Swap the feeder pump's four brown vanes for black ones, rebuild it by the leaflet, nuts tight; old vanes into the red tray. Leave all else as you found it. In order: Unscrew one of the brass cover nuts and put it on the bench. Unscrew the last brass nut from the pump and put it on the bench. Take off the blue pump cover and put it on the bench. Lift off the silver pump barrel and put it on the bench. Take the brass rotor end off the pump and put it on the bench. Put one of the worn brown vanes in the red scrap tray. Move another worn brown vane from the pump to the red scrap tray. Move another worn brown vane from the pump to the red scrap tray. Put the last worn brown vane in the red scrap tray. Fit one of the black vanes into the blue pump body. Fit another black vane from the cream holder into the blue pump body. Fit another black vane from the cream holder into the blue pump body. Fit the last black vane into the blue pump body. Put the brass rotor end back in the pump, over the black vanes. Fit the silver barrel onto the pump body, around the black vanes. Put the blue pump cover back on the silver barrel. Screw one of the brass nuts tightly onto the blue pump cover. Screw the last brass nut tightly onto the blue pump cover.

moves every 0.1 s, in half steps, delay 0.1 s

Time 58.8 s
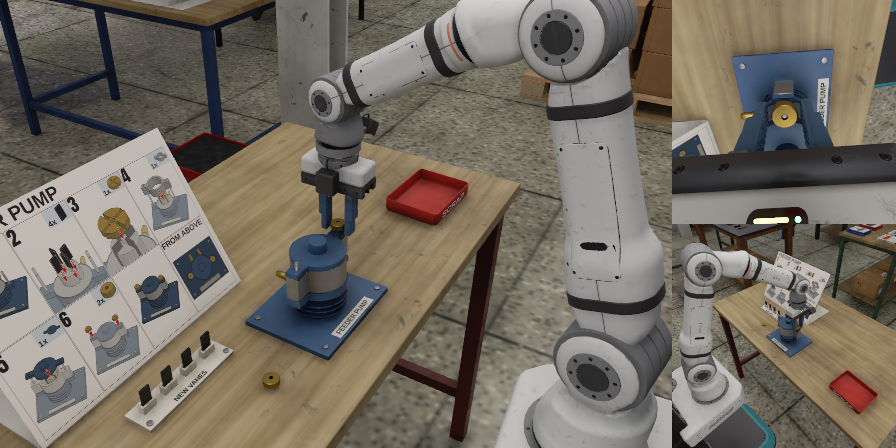C533 R505652478501600500574500433033e566552422

R500500500502616500500
R500500498500618500500
R500500500500618500500
R500500500500618500500
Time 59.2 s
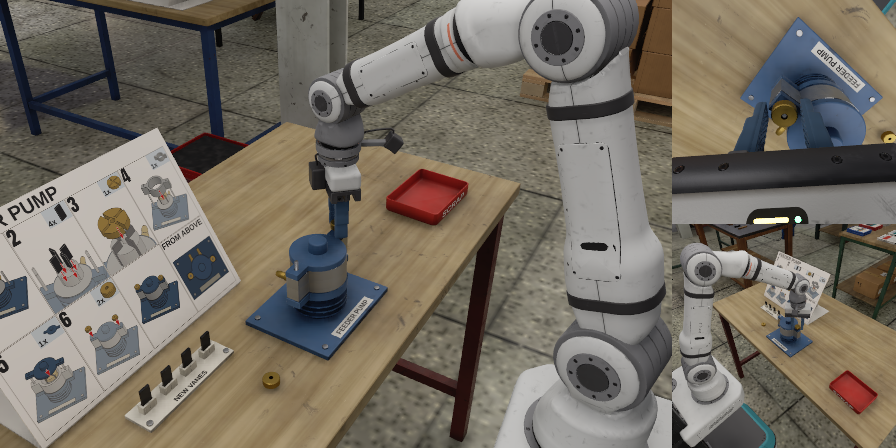C533 R505652478501600500500500400033e566552422

R500498500502610500500
R502498500502572500500
hold
R500500500500504500500
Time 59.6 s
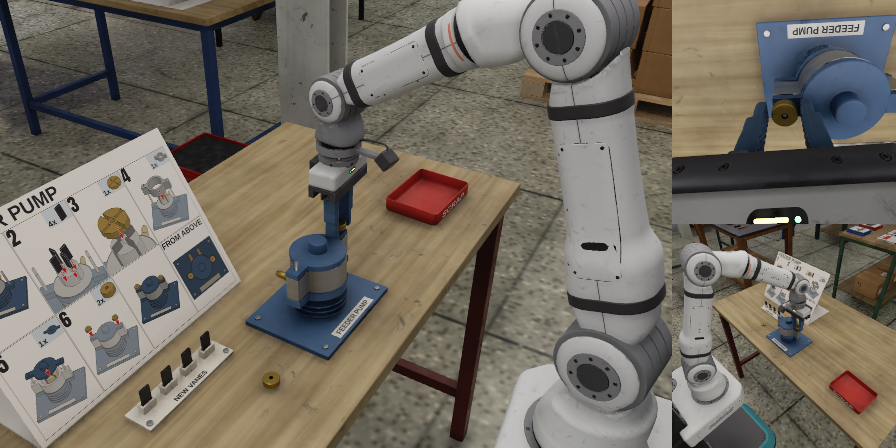C533 R505652478500600501450501414033e567552422

R500500500500500500467
hold
hold
hold
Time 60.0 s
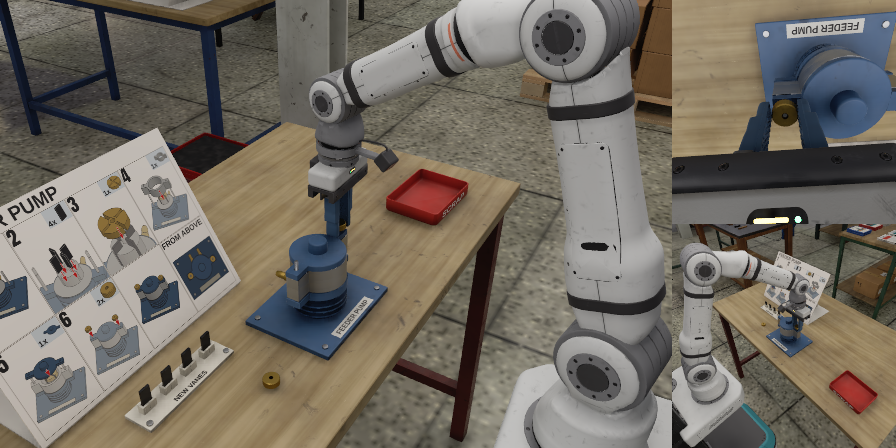C533 R505652478500600501450501414024e566552422

hold
hold
R502500500500492500500
R502500500500454500500
R502500500500410500500
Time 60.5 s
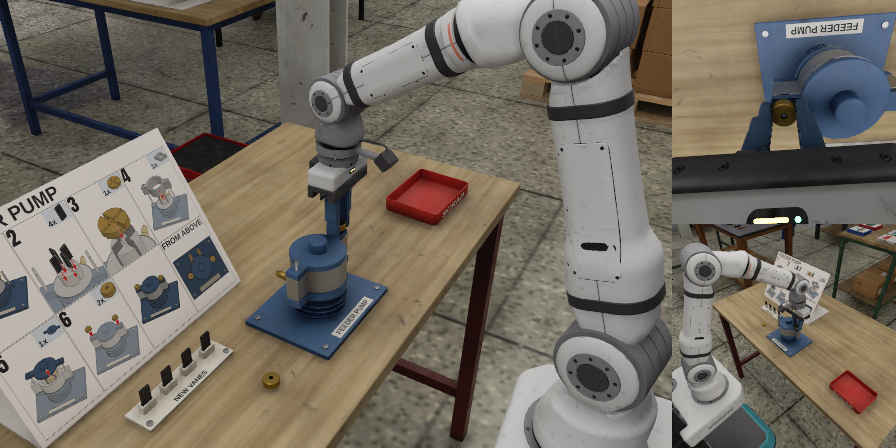C533 R505652478500600501454501411023e567552421

R502500500500386500500
R502500500500382500500
R502500500500382500500
R502500500500380500500
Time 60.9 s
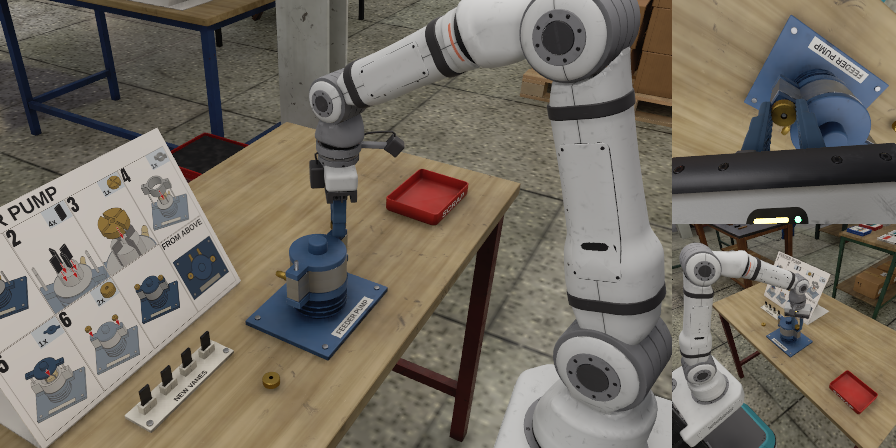C533 R505652478500600501529501404023e567552421

R501500502500380500500
R501500502500380498500
R501500502500380498500
R501500502500380500500
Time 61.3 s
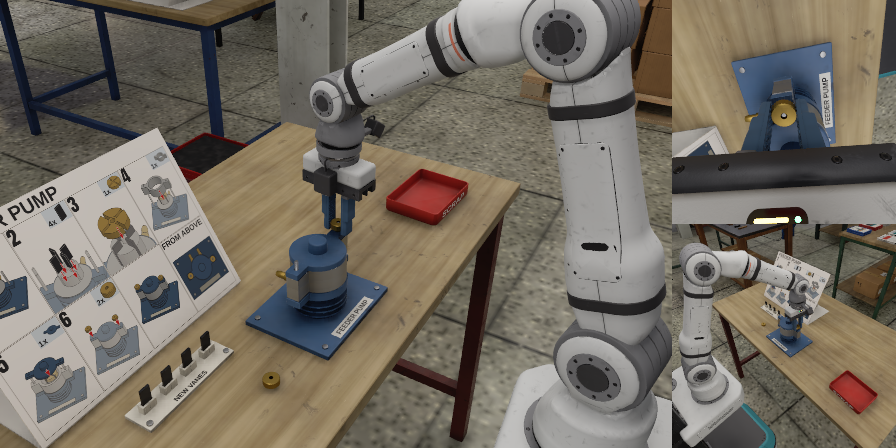C533 R505652478500600501591500458023e567552421

R501500502500382500500
R501500502500382498500
R501500502500380498500
R501500502500380500500
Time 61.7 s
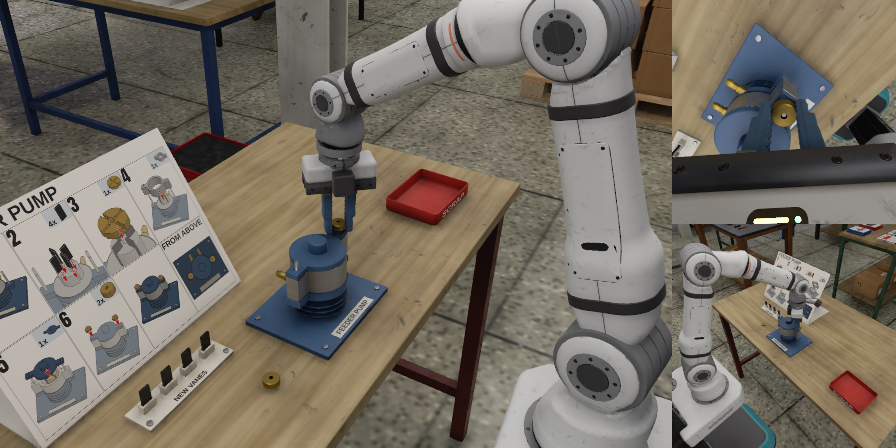C533 R505652478500600501592500539023e567552421

R501500502500380500500
R500500502500380498500
R500500502500380498500
R500500502500380500500
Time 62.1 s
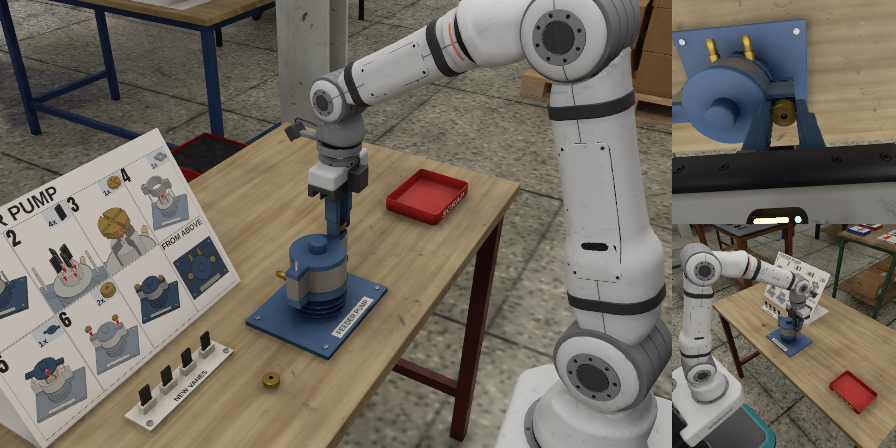C533 R505651478500600500533500595023e566552422

R500500502500382500500
R500500502500382500500
R500500502500382500500
R500502500500382500500
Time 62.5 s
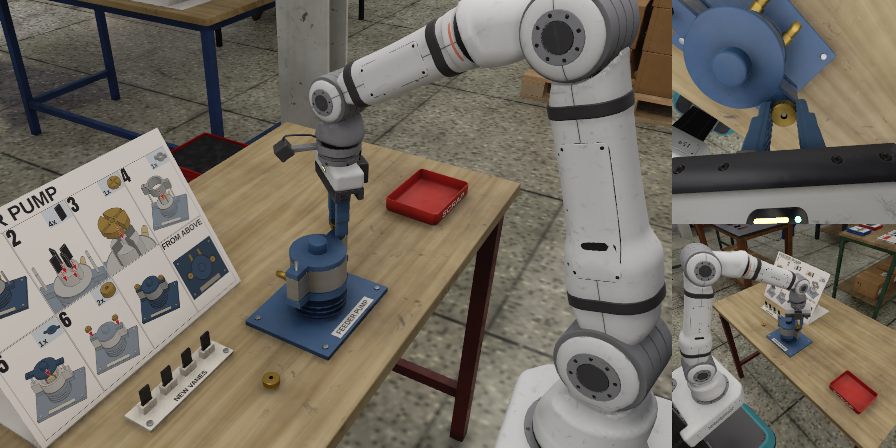C533 R505651478500600500451500587023e566552422

R500502500500382500500
R500502500500382500500
R500502500500382500500
R500502500500382500500
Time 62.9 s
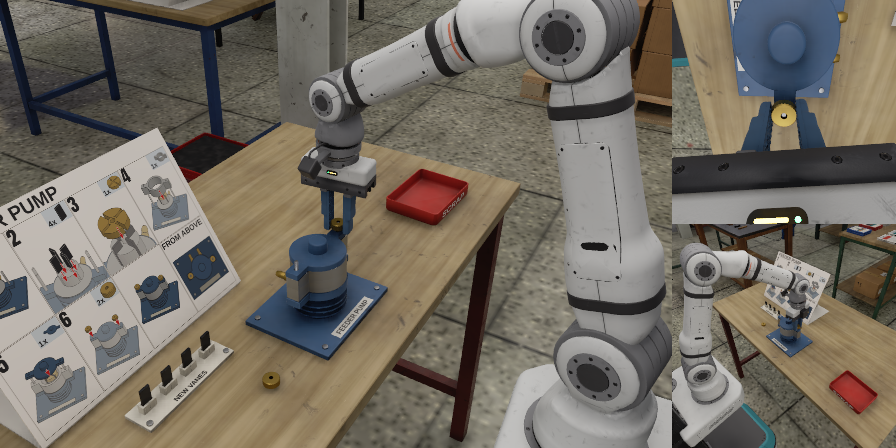C533 R505651478500600501403500522023e566552422

R500502500500382500500
R500502500500390500510
R502502500500428500500
hold
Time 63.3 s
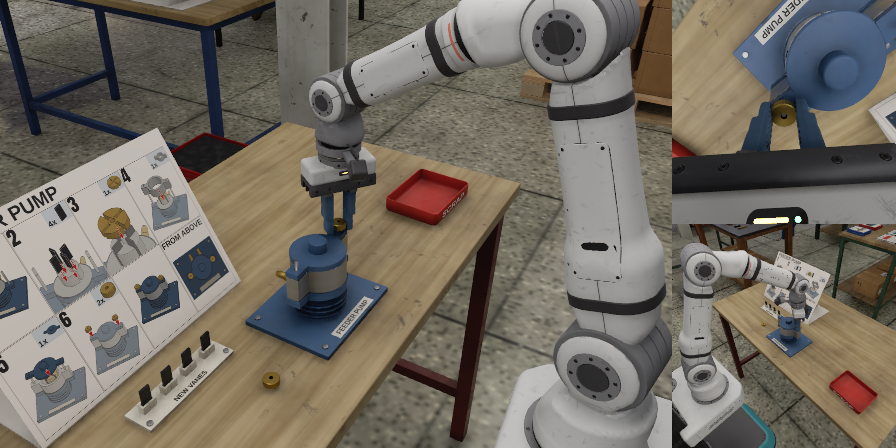C533 R505651478500600501416501446023e567552421

hold
R502502500500500500500
hold
R500500500
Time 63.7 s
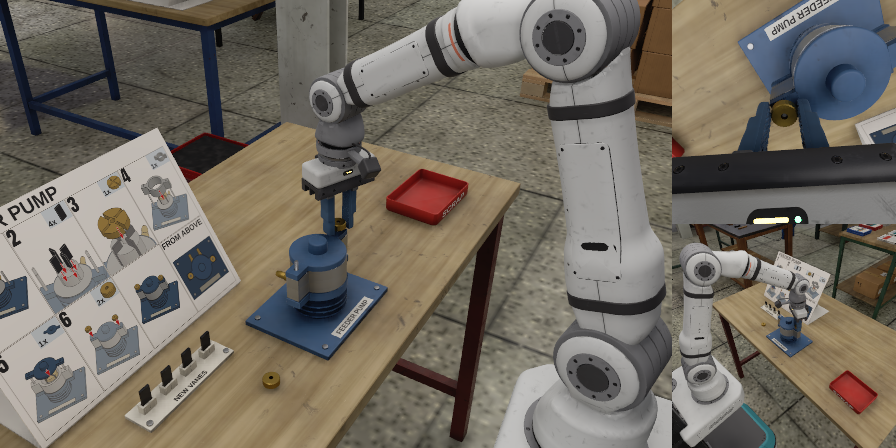C533 R505652478500600501419500442033e567552422

hold
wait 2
R500498500500516500500
R500496500500538500500
R500496500500568500500
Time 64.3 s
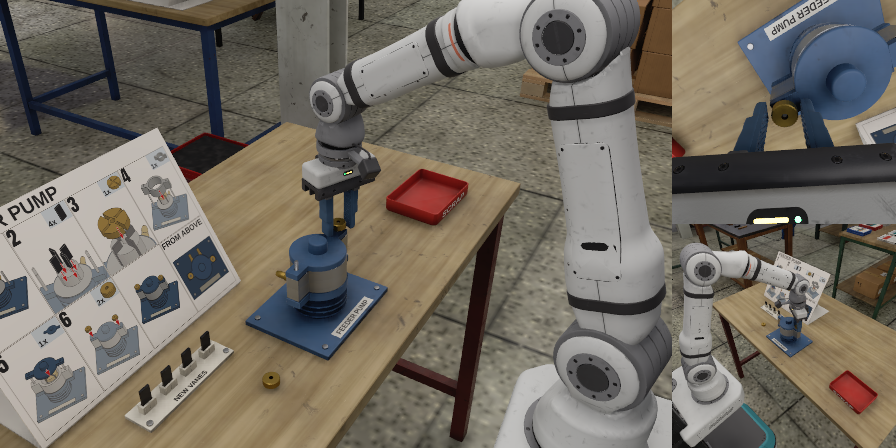C533 R505652478500600501415500448033e567552421

R500498500500592500500
R500500500500604500500
R500500500500606500500
R500500500500608500500
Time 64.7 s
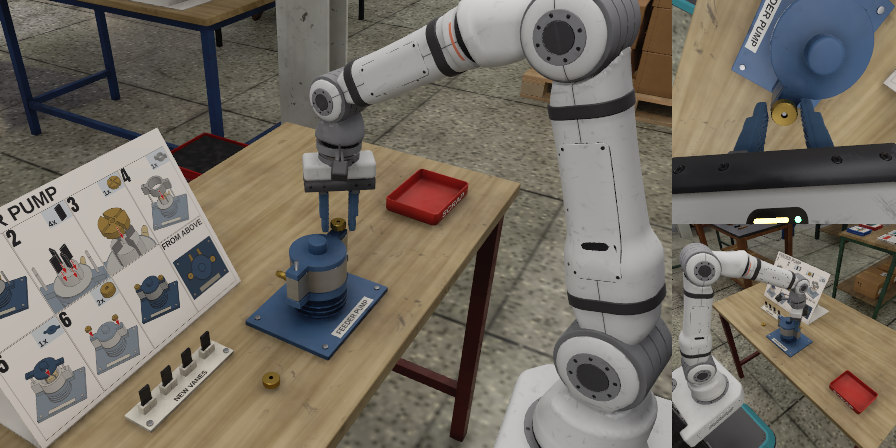C533 R505651478500600501400500510033e567552421

R500500500500608500500
R500500500500608500500
R500500500500608500500
R500500500500608500500
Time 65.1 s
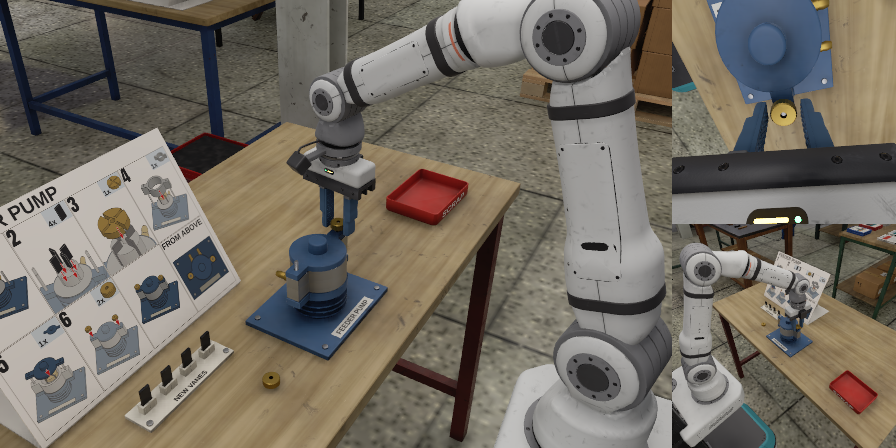C533 R505651478500600501435499576033e567552422

R500500500500608500500
R500500500500606500500
R500498500500606500500
R500498500500608500500
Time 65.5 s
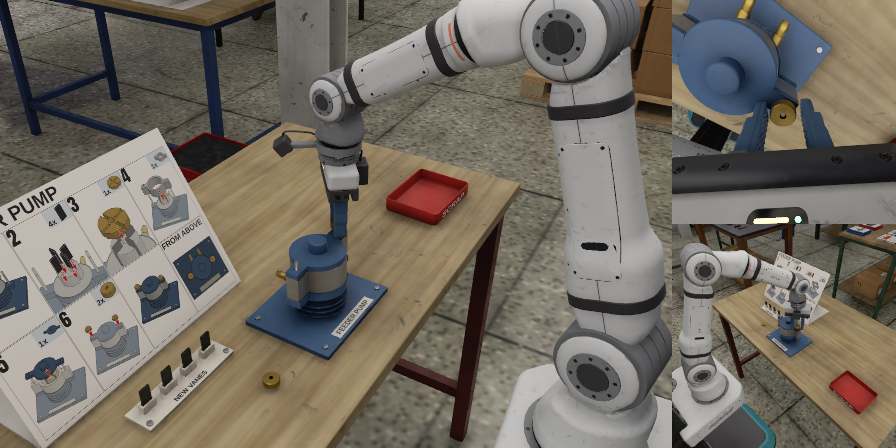C533 R505651478500600501506499600033e567552422

R500500500500608500500
R500500500500608500500
R500500500500608500500
R500500500500608500500
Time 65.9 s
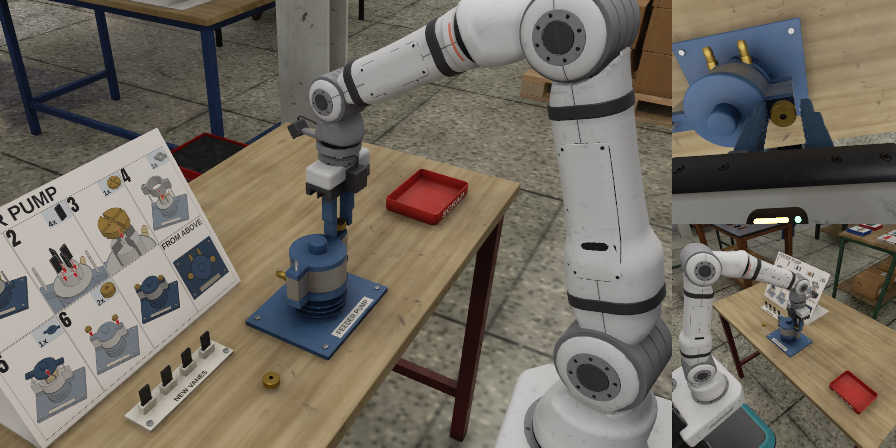C533 R505651478500600501574499568033e567552422

R500500500500608500500
R500500500500608500500
R500500500500606500500
R500500500500606500500
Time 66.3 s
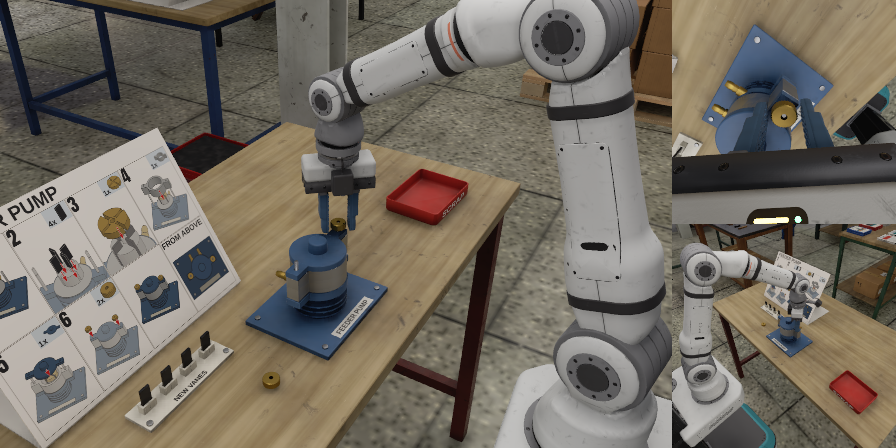C533 R505651478500600501600500498033e566552422

R500498500500600500500
R500498500500566500500
hold
hold
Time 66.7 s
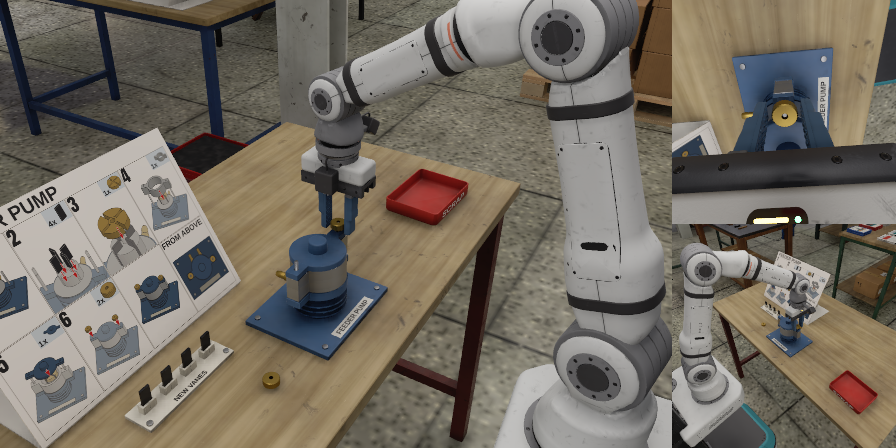C533 R505651478500600500583500444033e566552422

R500500498500500500467
hold
R500500500
hold
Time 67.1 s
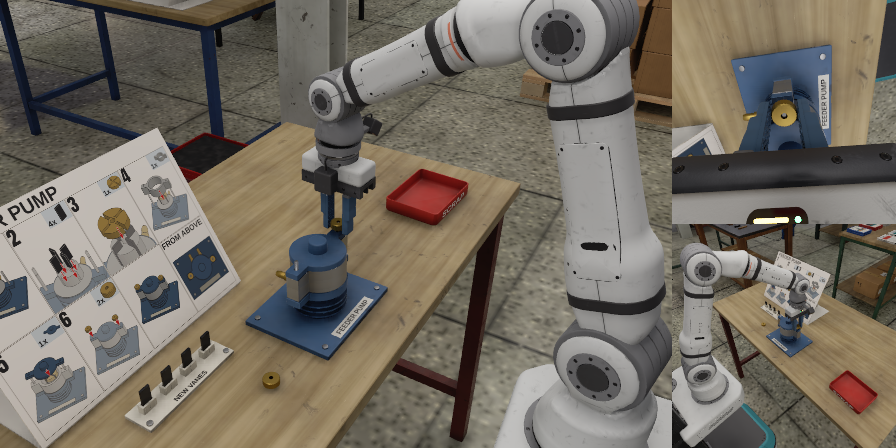C533 R505651478500600500583500444025e566552422

R500500500500492500500
R500500500500456500500
R500500500500416500500
R500500500500394500500
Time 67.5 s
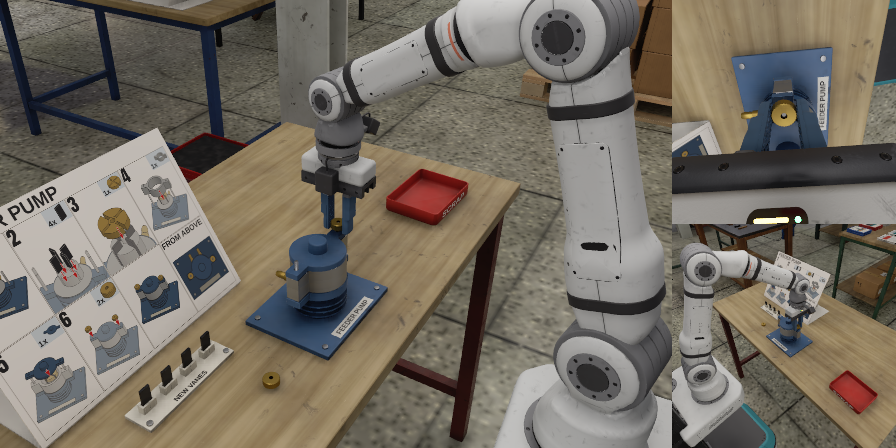C533 R505651478501600500592500461025e566552422

R500500500500390500500
R500500500500388500500
R500500500500388500500
R500500500500388500500
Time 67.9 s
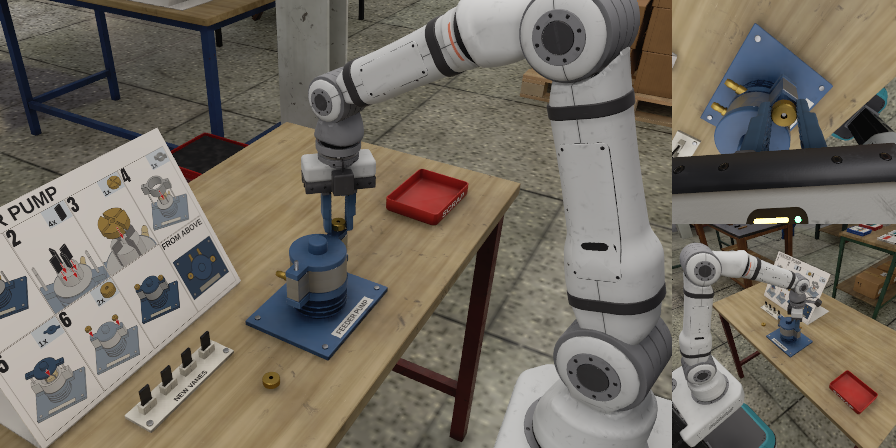C533 R505651478500600501593499538025e567552421

R500500500498388500500
R500500500498388500500
R500500500500388500500
R500500500500390502500
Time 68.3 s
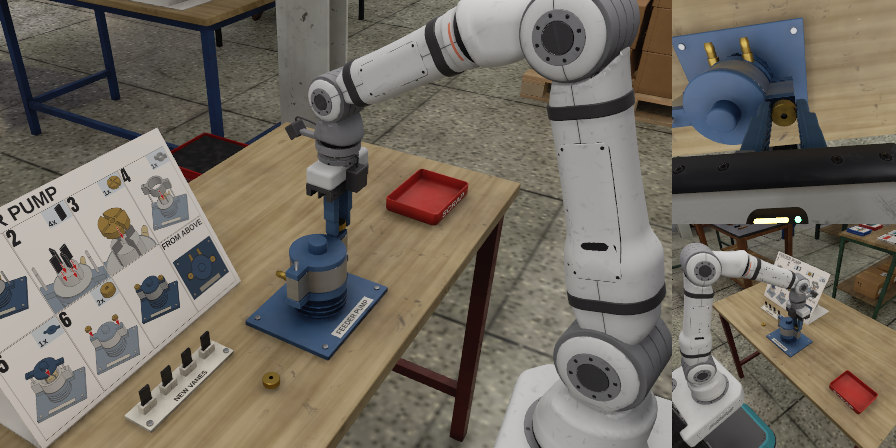C533 R505651478501600501538499593025e567552421

R502500500498390500500
R502500500500388500500
R502500500500388500500
R502500500498388500500
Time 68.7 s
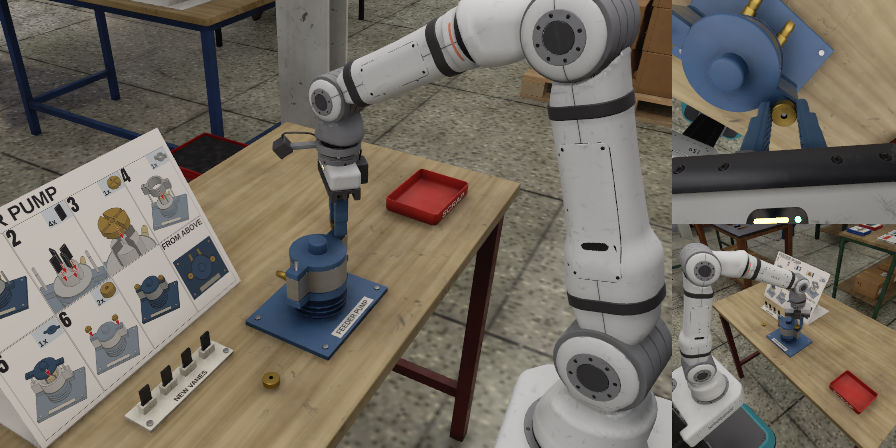C533 R505651478500600501461499592025e567552421

R501500502498388500500
R501500502500388500500
R501502502500390500500
R501502502500388500500
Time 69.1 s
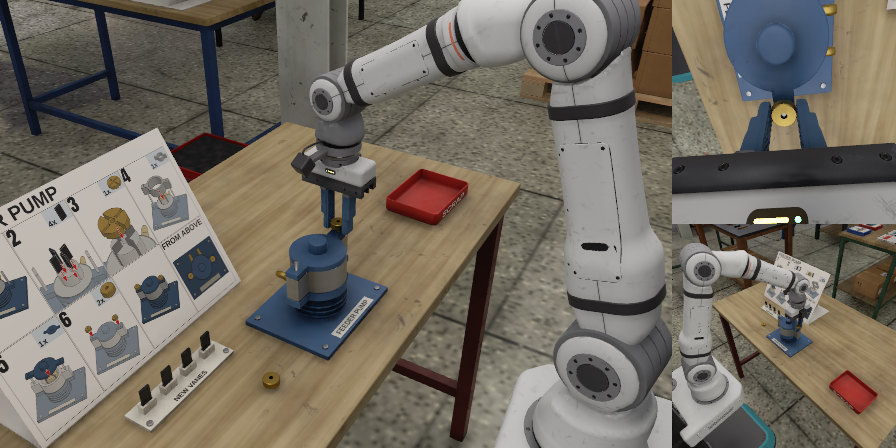C533 R505651478500600501407500537025e567552421

R501502502500388500500
R500502502500388500500
R500500502500396500500
R500498500500432500500
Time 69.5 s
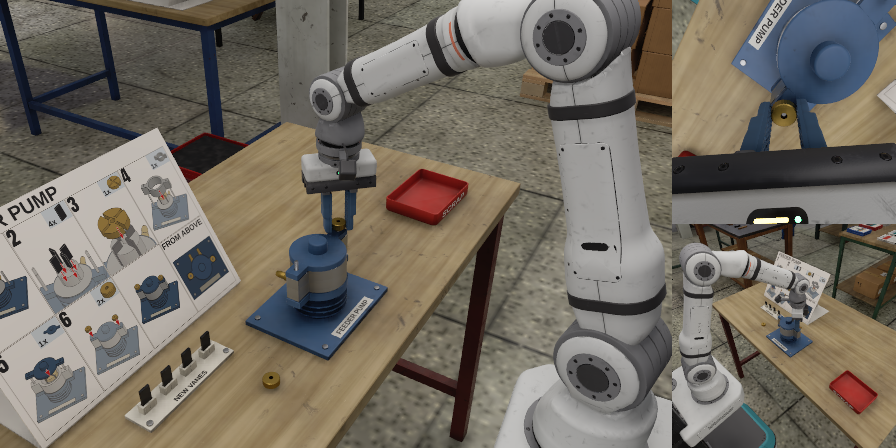C533 R505651478500600500408500460025e567552422

R500494500
hold
hold
hold
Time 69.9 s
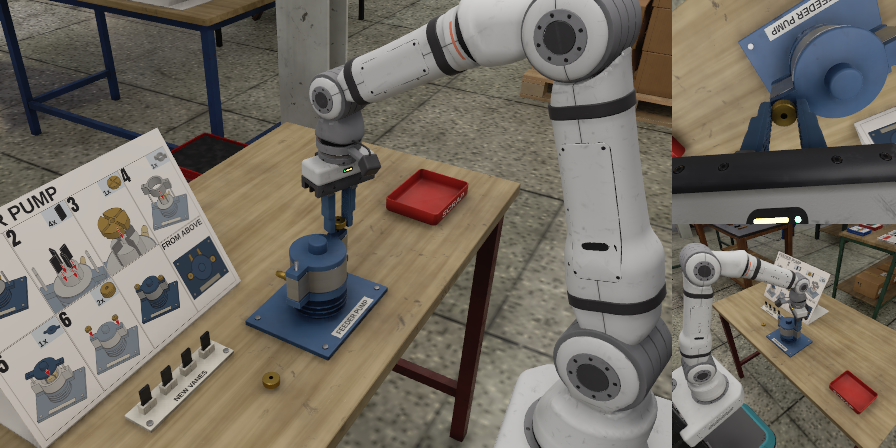C533 R505650478500600500419500442025e567552421

R501478502500508500500
R502460509500520500500
R510462535500544500500
R518484562500566500500
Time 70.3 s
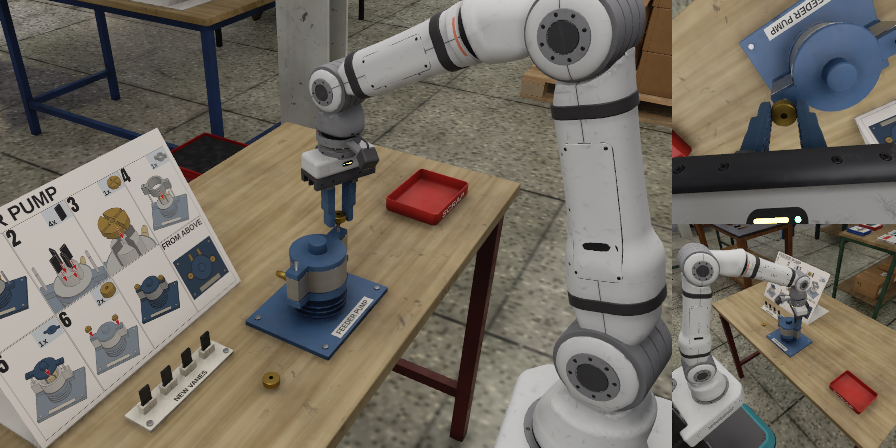C533 R505645479500600501413500450025e568552421

R522508579500580500500
R524524580500582498500
R523538577500582498500
R522548573502582500500
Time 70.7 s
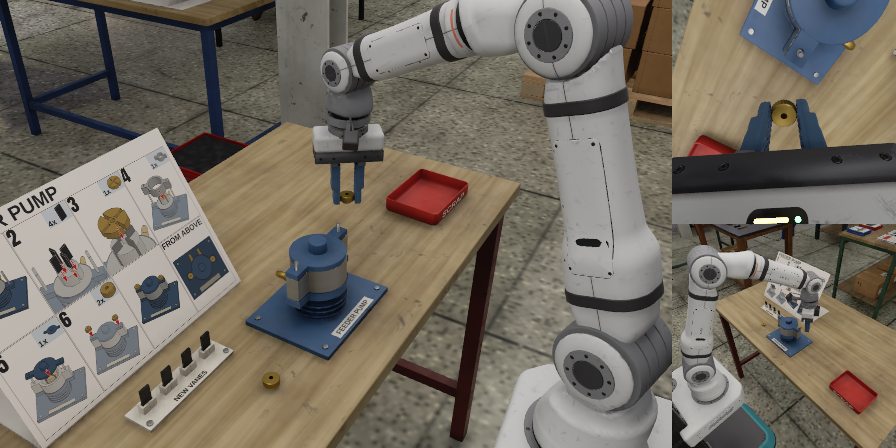C533 R510647495500600500400500504025e565555431

R520558564502582500500
R517568551502582500500
R509578533500582498500
R505584515500582500500
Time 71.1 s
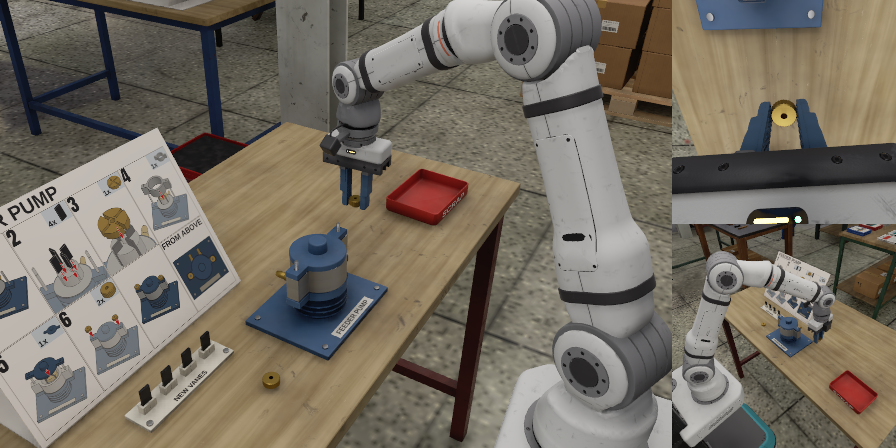C533 R514660507500600500419500559025e561560441

R503584505502578500500
R502580500502572500500
R500564498500548500500
R500546498500522500500
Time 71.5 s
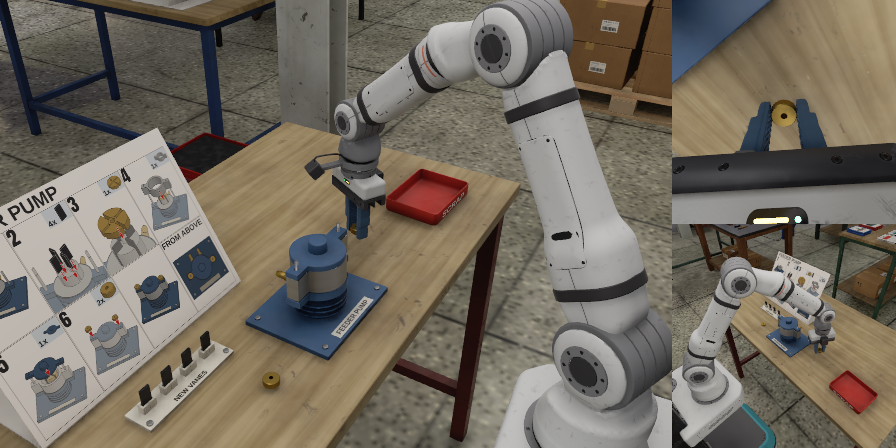C533 R514677508500600501460499592025e557565447

R502526500500506500500
R500516500500502500500
hold
hold
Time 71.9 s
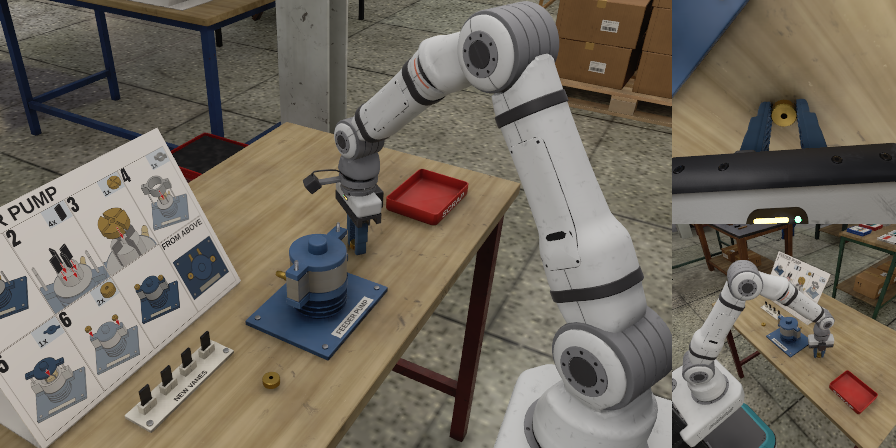C533 R514682508500600501465499594025e556566448

R500504500500500500513
hold
hold
hold
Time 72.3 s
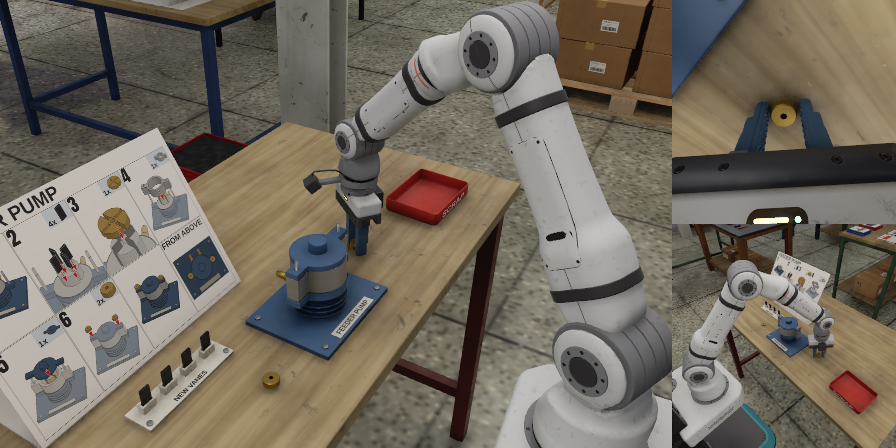C533 R514682508500600501465500594038e556566448

R500500500
R500478500500502500500
R500450500500508500506
R498414500500520500500
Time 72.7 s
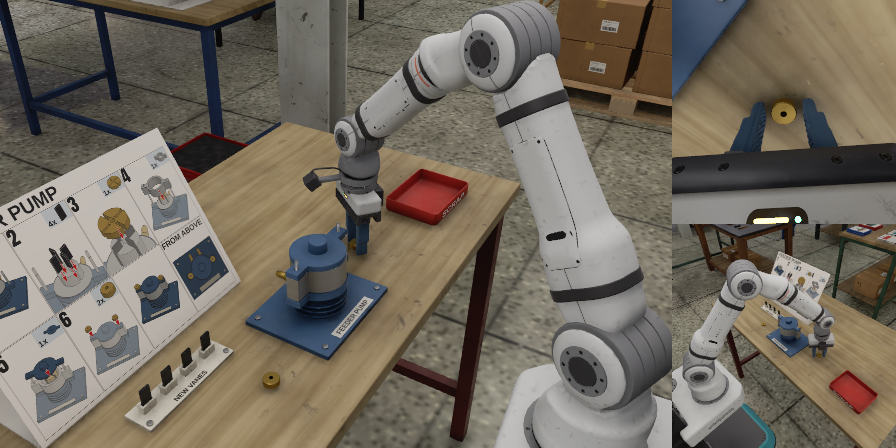C533 R514678508500600501468499595038e557565447

R498394500500532500500
R497382497500538500500
R495380486500542500500
R484400455500542500500
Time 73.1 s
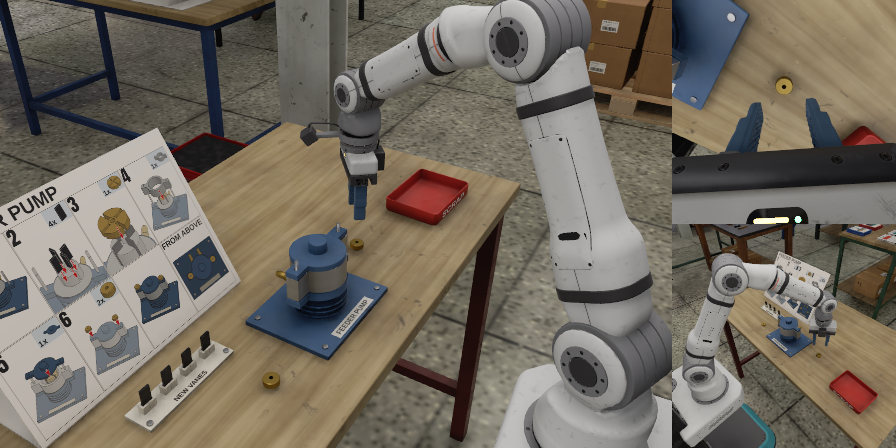C533 R514655507500600501493499600044e563558438

R469426421500542500500
R459456396498542500500
R455476387498542500500
R456490383498542500500
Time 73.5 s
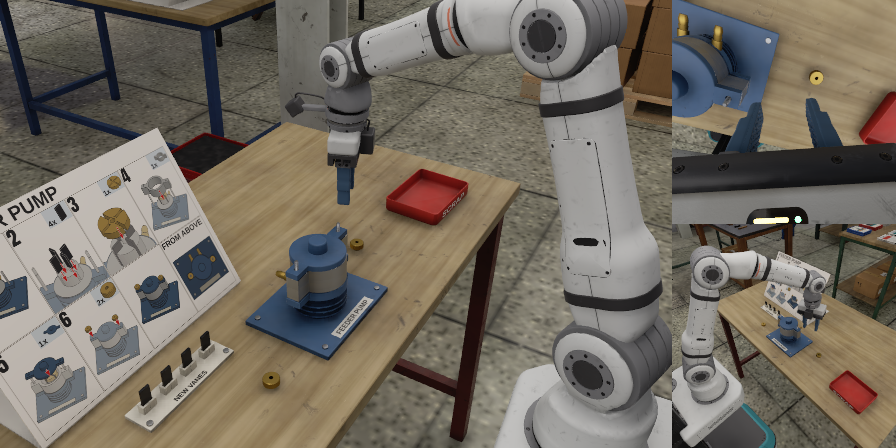C533 R506644488500600501523499597044e566553425

R456496383498542500500
R461508396498540500500
R468524416500534500500
R481538450500520500500
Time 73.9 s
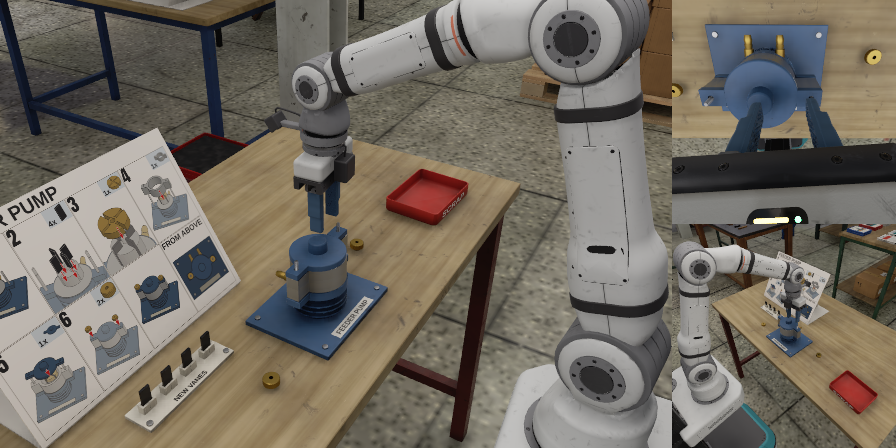C533 R498645467501600501549499587044e567551417

R492542480
R500532498498502501500
R502518500498500501460
R500506500500500500460
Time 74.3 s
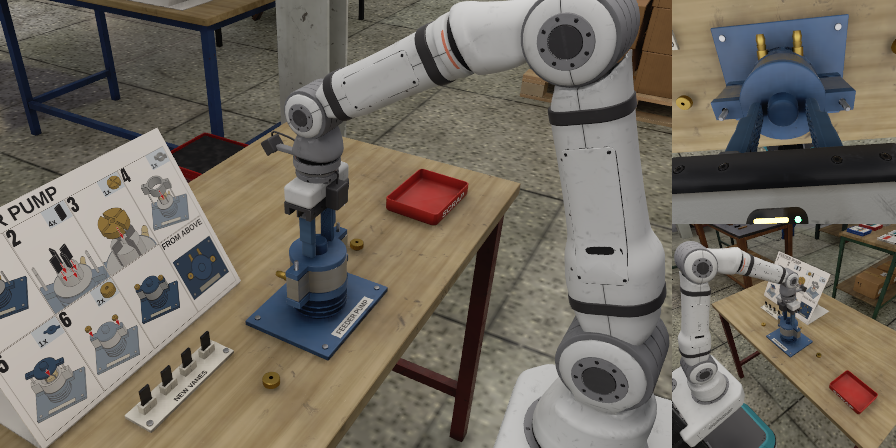C533 R497652465500600501552500585044e565552417

R500502500500500500460
R500500500500500500465
hold
hold
hold
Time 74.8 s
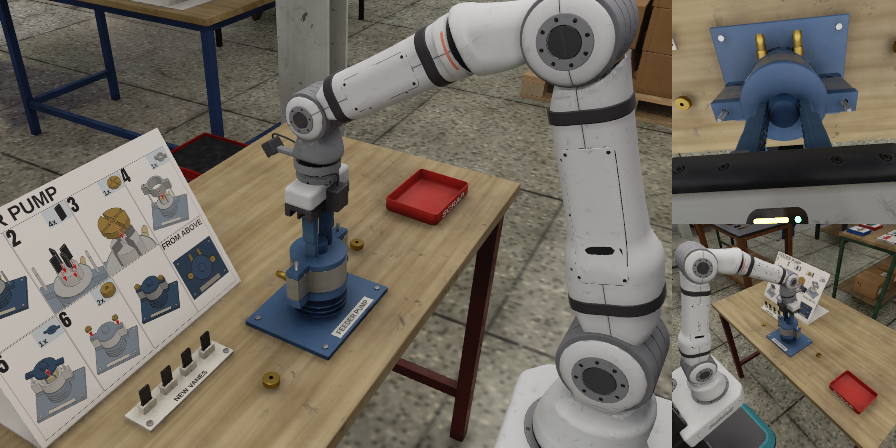C533 R497652465500600501552499585031e565552417

hold
R500480500
R500460502
R501444506
R500444516
R505454555
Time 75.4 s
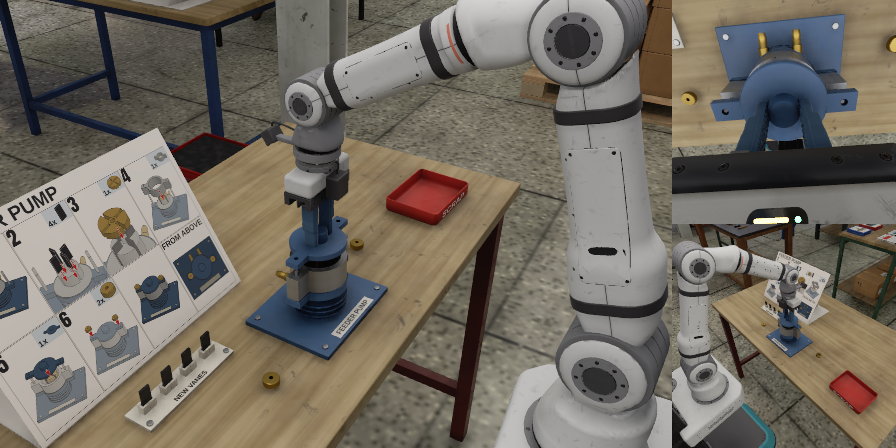C533 R497644465500600500552500585031e568551416

R507470590
R509494617
R512508624
R514516625
